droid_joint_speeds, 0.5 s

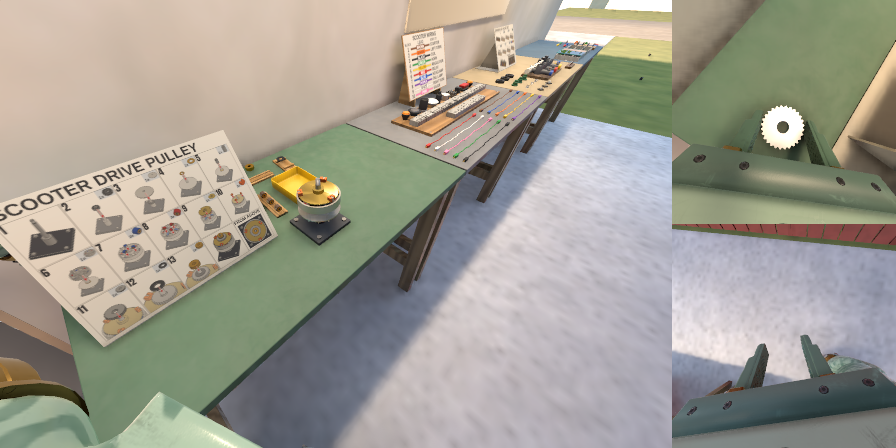R joints 110 83 -101 126 124 -136 3, 367 -458 182, 1 -42 -91, -100 2 -2, 46. L joints 111 100 -137 59 152 -50 127, 306 751 18, 51 0 -86, -1 -100 0, 57. Torso joints 322. Base. Camera 149 29 521, 67 25 -70, 35 -94 0

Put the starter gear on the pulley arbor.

[0.00, 0.00, 0.00, 0.00, 0.00, 0.00, 0.00, 0.58, -0.09, 0.06, 0.24, 0.07, -0.17, -0.09, 0.15, 0.57, 0.000, 0.000, 0.000, 0.000]
